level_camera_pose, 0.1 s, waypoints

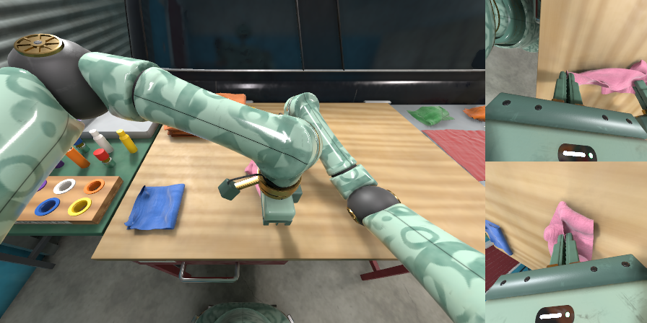R 71 425 368, -44 88 -18, 82 47 32, 3. L 59 357 156, 0 100 0, 0 0 100, 3. Base. Head 0 49. Camera 1250, 0 75 66, 100 0 0
R518606342456588482582547532003 L515589289500600500500500600003 B500500500 E500500

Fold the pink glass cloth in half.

R519602342456588483582547532001 L515589289500600501500499600005 E500499
